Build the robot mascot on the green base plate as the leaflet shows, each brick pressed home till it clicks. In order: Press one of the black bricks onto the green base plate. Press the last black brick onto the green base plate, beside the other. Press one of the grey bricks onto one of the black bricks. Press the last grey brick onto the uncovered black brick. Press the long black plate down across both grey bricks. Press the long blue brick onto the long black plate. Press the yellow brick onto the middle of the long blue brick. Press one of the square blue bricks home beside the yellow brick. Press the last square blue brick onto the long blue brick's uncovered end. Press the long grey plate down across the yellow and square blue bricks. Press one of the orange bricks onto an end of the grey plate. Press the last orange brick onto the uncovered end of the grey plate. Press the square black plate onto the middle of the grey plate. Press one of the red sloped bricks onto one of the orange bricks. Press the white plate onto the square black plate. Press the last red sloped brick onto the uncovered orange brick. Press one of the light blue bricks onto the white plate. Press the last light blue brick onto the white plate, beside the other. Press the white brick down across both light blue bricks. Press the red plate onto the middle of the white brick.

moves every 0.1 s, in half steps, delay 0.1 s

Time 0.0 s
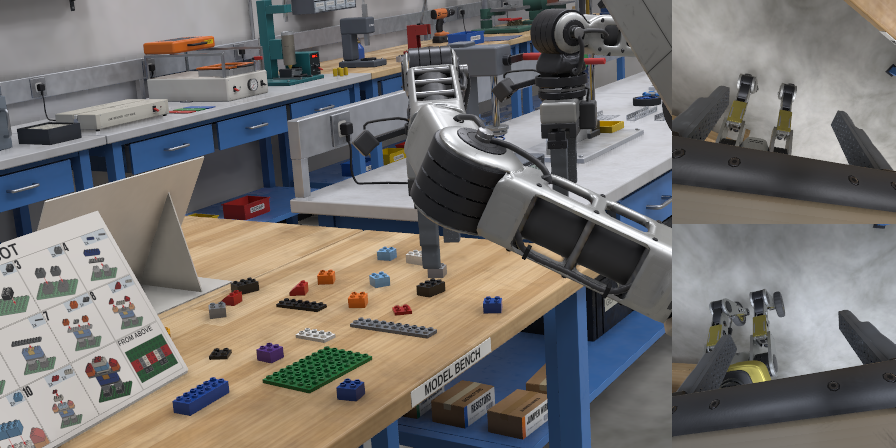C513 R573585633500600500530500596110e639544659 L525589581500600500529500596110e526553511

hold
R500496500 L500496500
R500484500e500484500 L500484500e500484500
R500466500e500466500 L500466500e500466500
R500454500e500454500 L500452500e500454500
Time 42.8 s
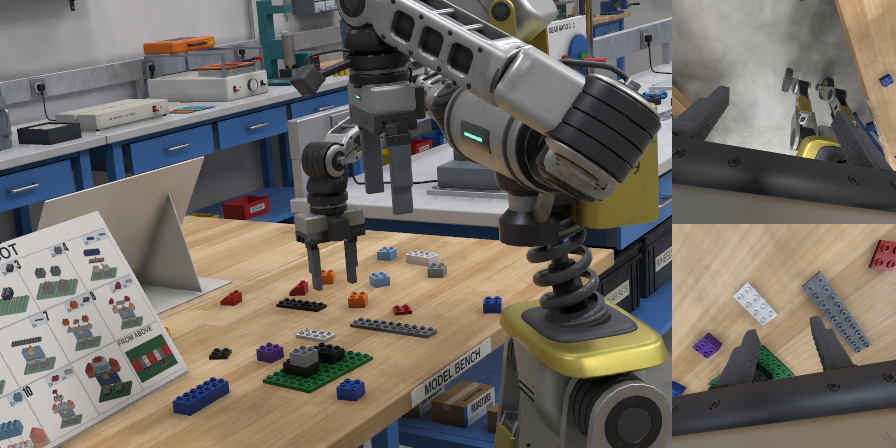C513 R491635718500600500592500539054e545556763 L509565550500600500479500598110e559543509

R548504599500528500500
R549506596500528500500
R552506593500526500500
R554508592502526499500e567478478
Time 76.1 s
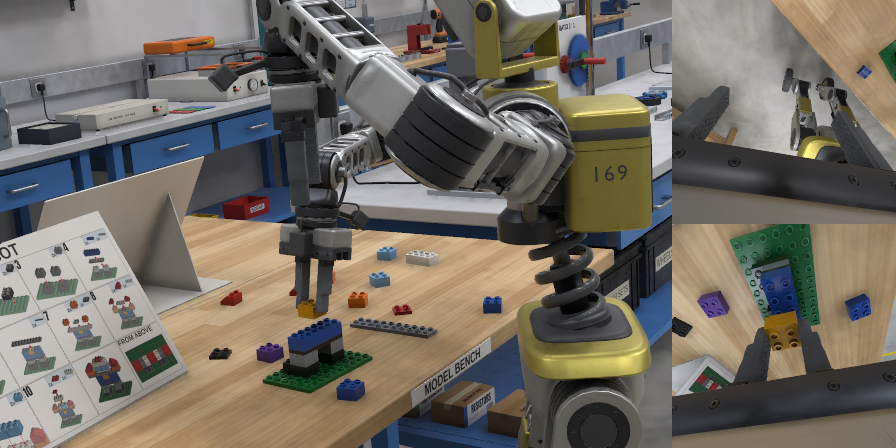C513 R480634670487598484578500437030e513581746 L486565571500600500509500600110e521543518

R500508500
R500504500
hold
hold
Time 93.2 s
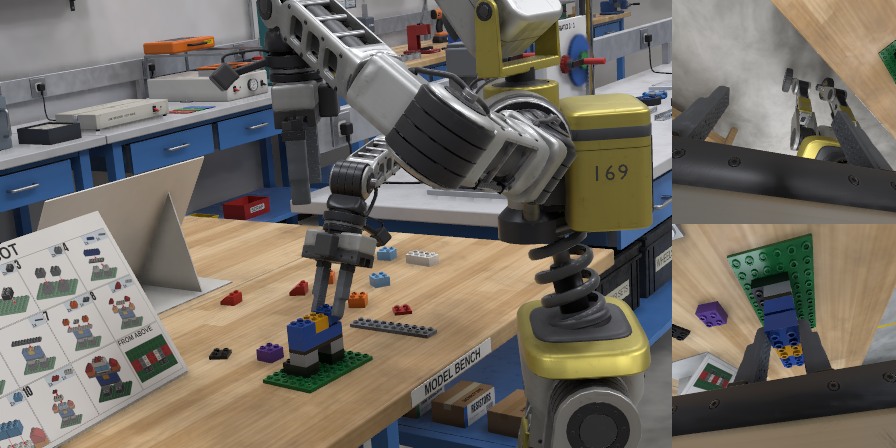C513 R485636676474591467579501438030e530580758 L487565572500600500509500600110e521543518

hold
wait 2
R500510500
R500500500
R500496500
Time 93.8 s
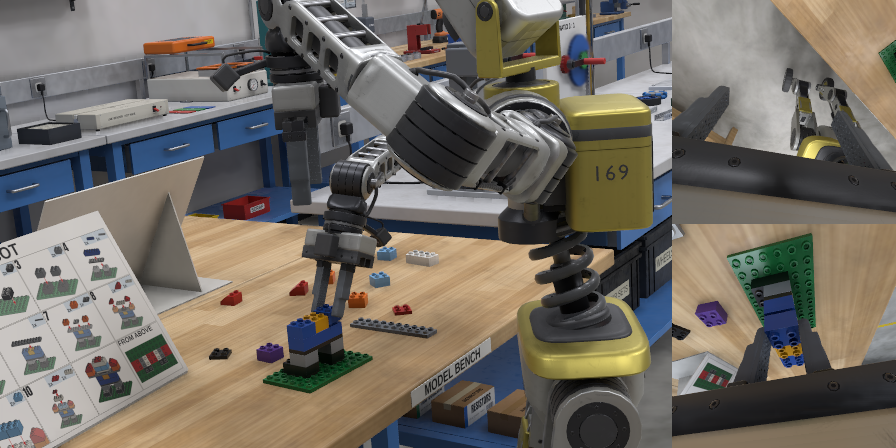C513 R485636676474591467579501438030e530580758 L487565571500600500509500600110e522543518

hold
hold
R499502499
R499506499
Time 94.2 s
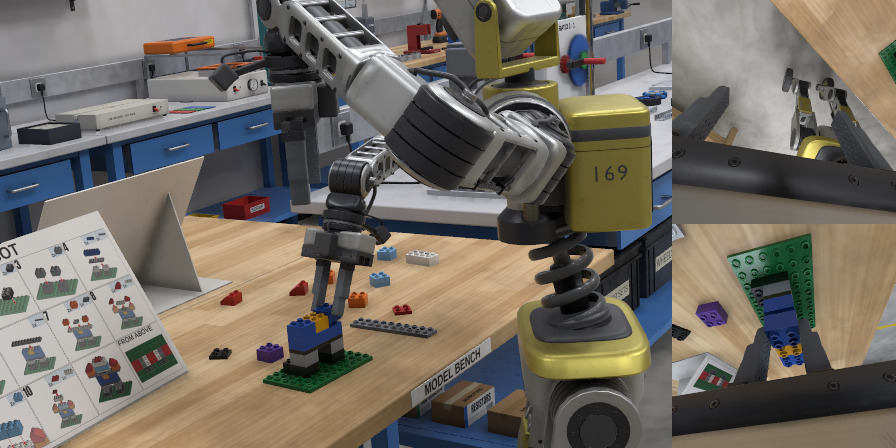C513 R485636676475591468579500438030e530580758 L486565571500600500509500600110e521543518

R500508500
R501512501
R501518501
R501518501
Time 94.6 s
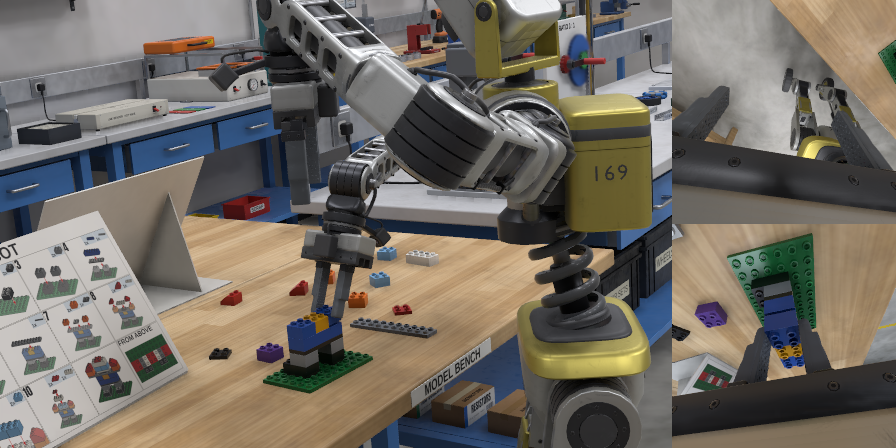C513 R485637675474591468579501438030e530581758 L486565572500600500509500600110e522543518

hold
hold
R501508501
R501502501500500497524
hold
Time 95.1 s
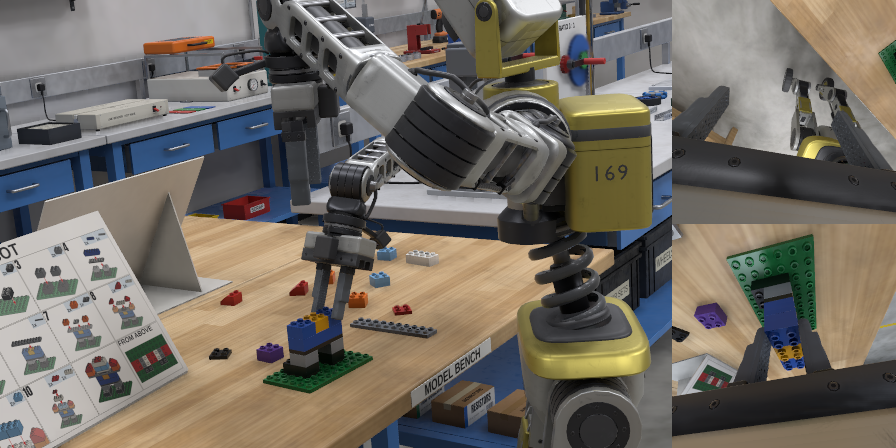C513 R485637675474591468579500438030e530581758 L486565571500600500509500600110e522543518

hold
R500500500
R500496500
R499484499
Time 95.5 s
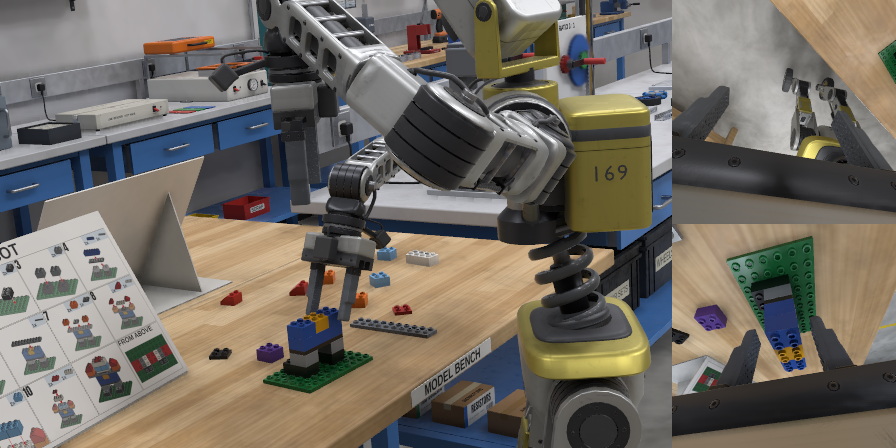C513 R485637676475591468579500438054e530581758 L486565572500600500509500600110e522543518

R500468500500502500500
R500456506504510499500
R504454513506520497500
R502466517506530495500
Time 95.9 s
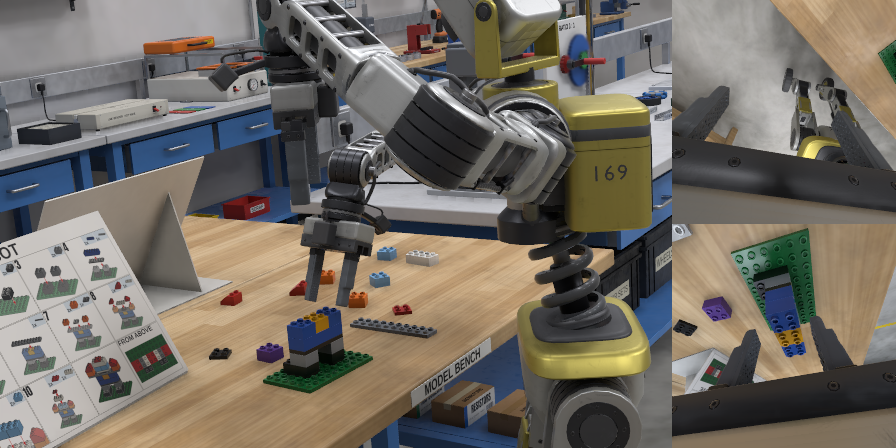C513 R485630676474592471576500434054e529579758 L486565572500600500509500600110e521543518

R504482521506536492500
R505492523507538490500e489490497
R508496523507538490500
R508500523506536492500
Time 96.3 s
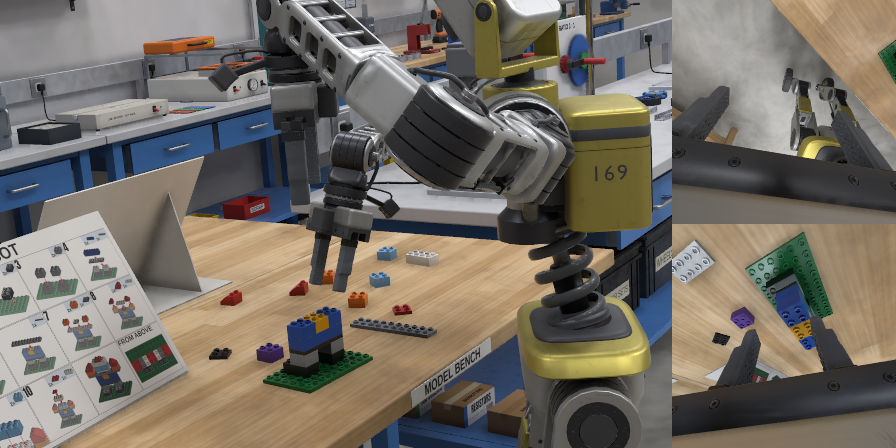C513 R486626681473595482556500417054e528576758 L486565572500600500509500600110e521543518

R506502524505536490500
R508504526505538487500
R509504524505538487500
R510506526503536489500
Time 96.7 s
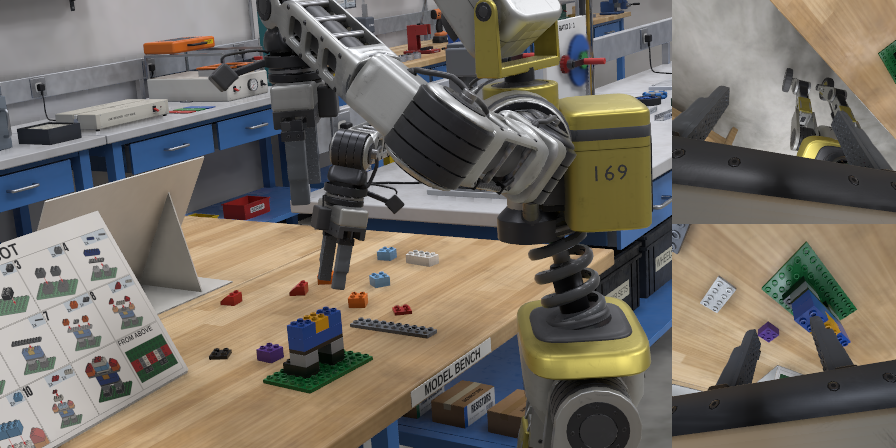C513 R488627686477597492531500405054e527576757 L486565572500600500509500600110e522543518

R512508527503536489500
R514514533502538487500
R520518536500538486500
R527526541500536486500
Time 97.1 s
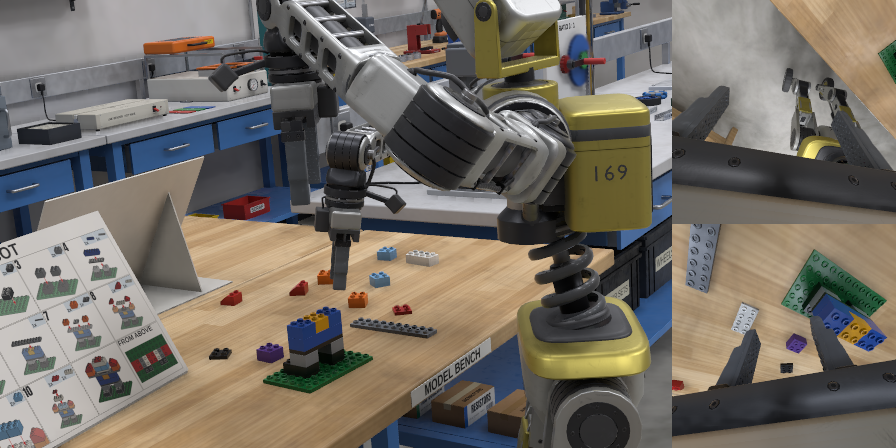C513 R491629693485599499504500400054e528576758 L486565571500600500509500600110e522543518

R535534544499536487500
R541540544499536490500
R545544545499538490500
R547544544499538493500
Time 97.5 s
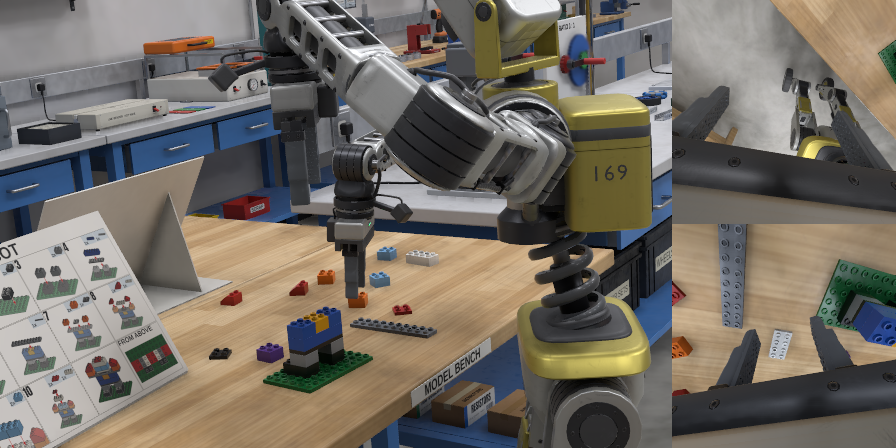C513 R500638703495600501473500404054e540576763 L486565572500600500509500600110e522543518

R548544540497538494500
R544540535497536494500
R541536533497534494500
R530528524497526497500
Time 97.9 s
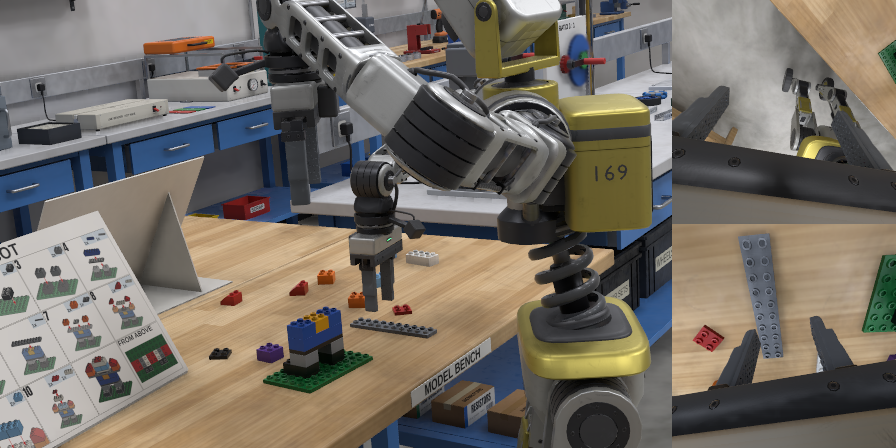C513 R509646711499600500448500414054e552574766 L486565572500600500509500600110e522543518

R519518515499516499500
R510508507500508500500
hold
hold
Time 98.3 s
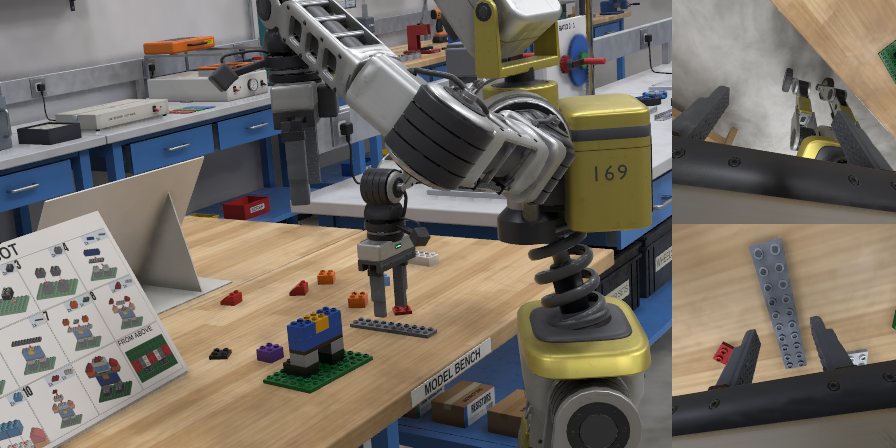C513 R512649713500600500441500419054e555572767 L486565572500600500509500600110e522543518

hold
R499508499501500499494
R501518499500500500492
R501528499
R500532500
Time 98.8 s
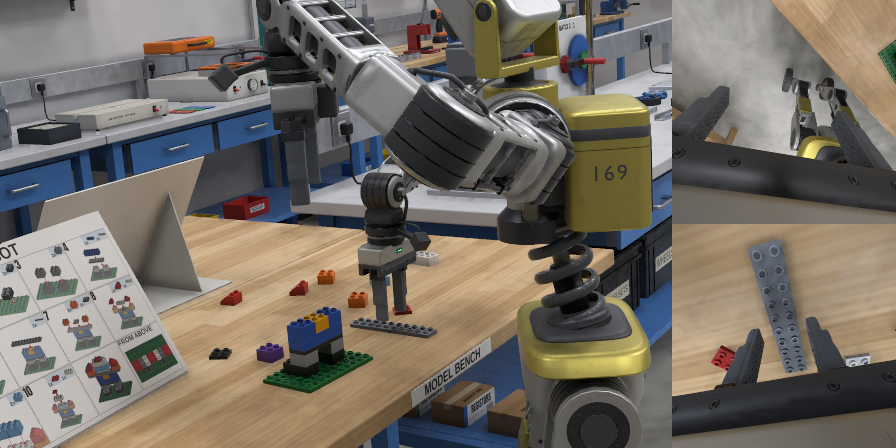C513 R512651713500600500442500419046e554573767 L486565572500600500509500600110e522543518

R500528500
R500520500
R500510500
R500504500
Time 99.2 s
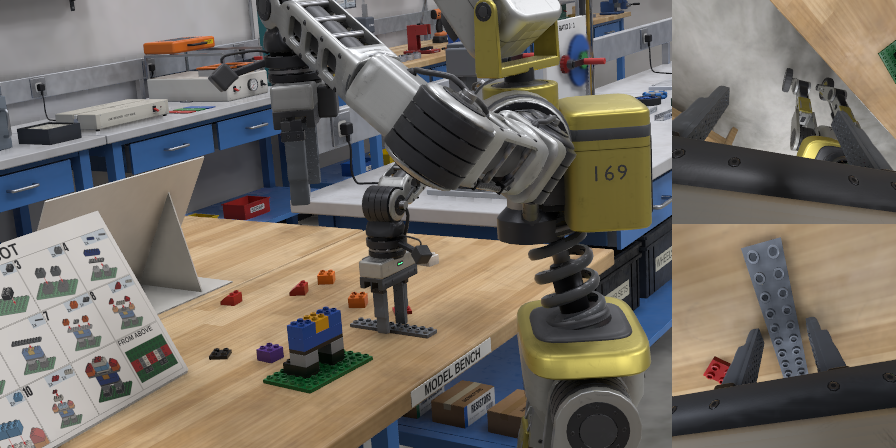C513 R512657713500600500441500419046e553575766 L486565572500600500509500600110e522543518

hold
R500500500500500500460
R500500500500500500460
R500500500500500500460
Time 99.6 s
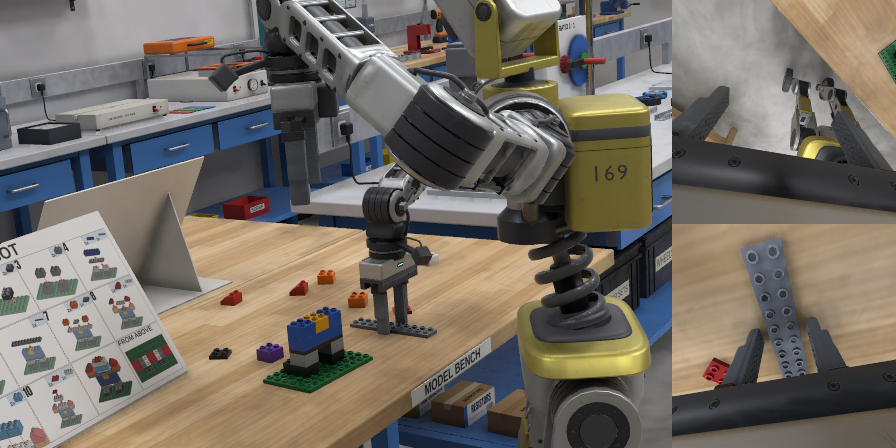C513 R512657713500600500441500419030e553576766 L486565572500600500509500600110e522543518

R500500500500500500490
R500500500501500499490
R500500500501500499490
R500498500
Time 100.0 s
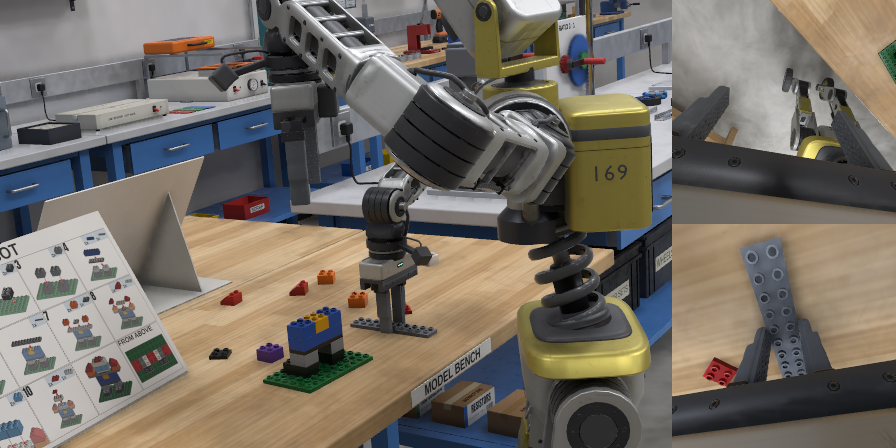C513 R512657713500600500441500419030e553576766 L486565572500600500509500600110e522543518

R500484500
R499468499
R492448491500492500500
R484436482500482500500
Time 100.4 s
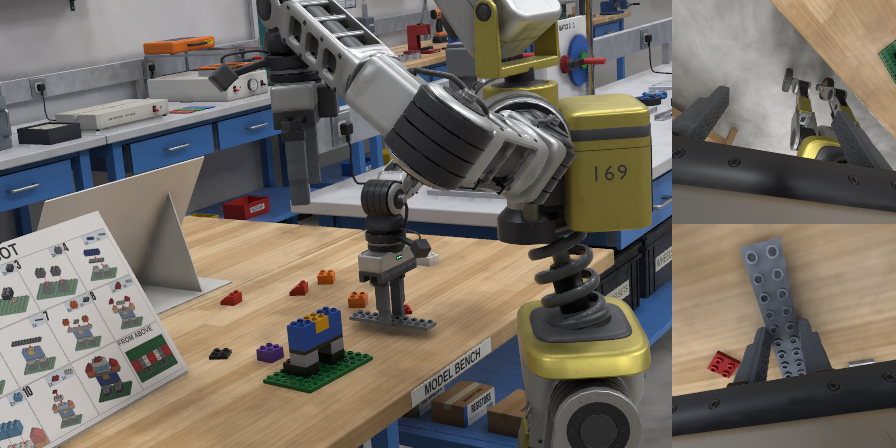C513 R511650712500600500443500418030e553574767 L486565572500600500509500600110e522543518

R473442471500472500500e466498496
R466454463500464500500e451506491
R463462461500462500500e442512485
R462468459500462500500e440512482
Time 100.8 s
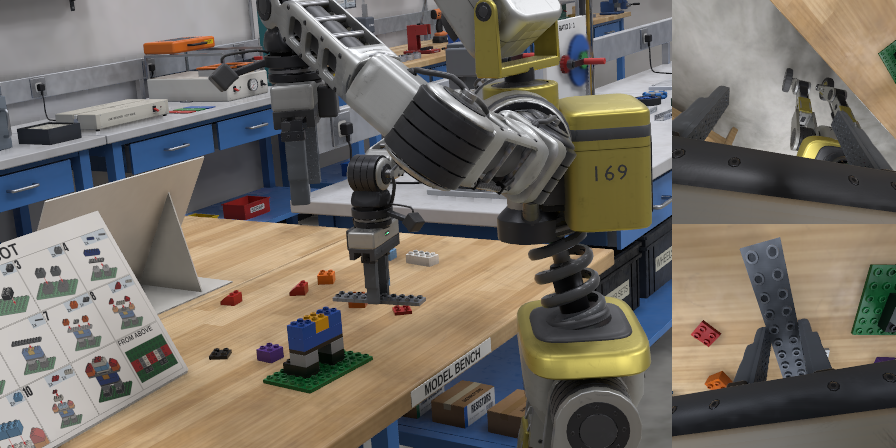C513 R505640705500600500465500406030e544575765 L486565572500600500509500600110e522543518

R462470459500462500500
R462470459500462500500
R460470458500462500500
R459470456500460500500
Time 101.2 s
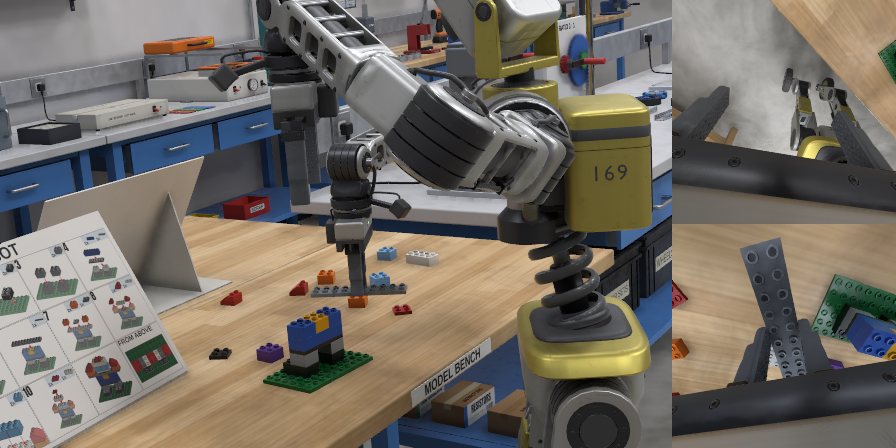C513 R497633696500600500492500400030e531577759 L486565572500600500509500600110e521543518

R458468452500460500500
R457468448499462501500
R462476448499462501500
R470484454500462500500
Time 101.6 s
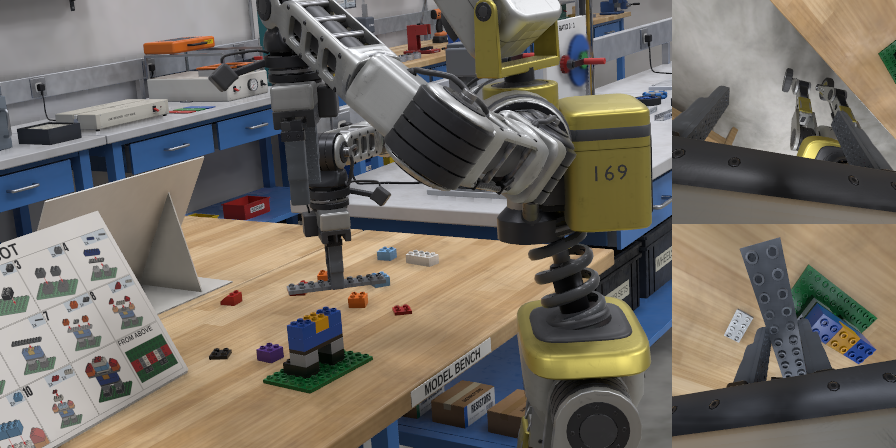C513 R489627687500600500518500402030e520577753 L486565572500600500509500600110e521543518

R479492460500462500500
R483498467500462500500
R487502471500462500500
R488504473500462500500
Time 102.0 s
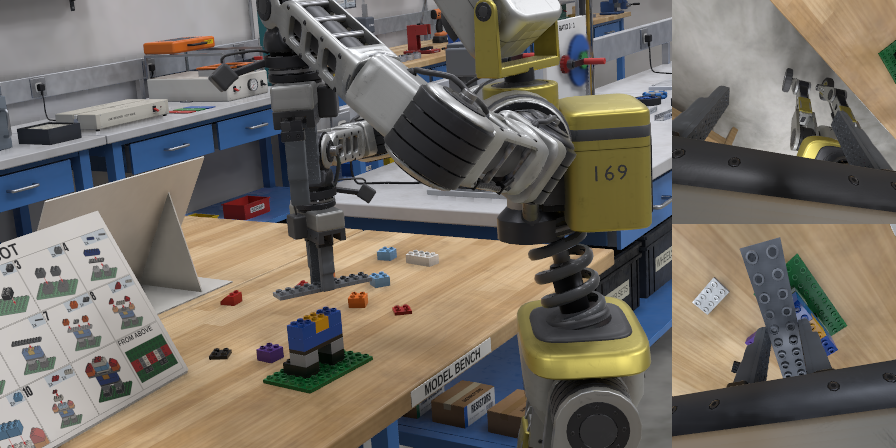C513 R484626678500600500548500412030e510577745 L486565572500600500509500600110e521543518

R488504473499462501500
R490506471499462501500
R488512473500462500500
R489518477500466500500
